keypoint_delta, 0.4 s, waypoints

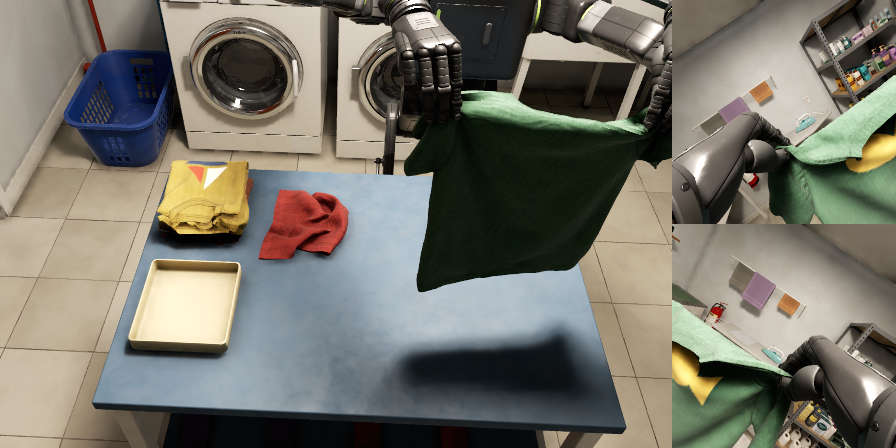R 160 506 690, 20 81 -55, 14 -58 -81, 0, tips 16 42 124, 22 52 126, 4 47 125, -12 47 122, -28 49 109. L 438 506 679, -24 82 -53, 20 57 80, 0, tips 16 -50 123, 23 -56 127, 3 -49 126, -13 -48 122, -28 -48 109. Base. Camera 1034, 1 73 69, 100 -2 0

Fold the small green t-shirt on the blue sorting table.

R501553453497501500497501500t506542472i496471484m501488492r500500500l500500500 L506553455502499498502498498t506461473i495533483m503513492r500500500l500500500 B500500500
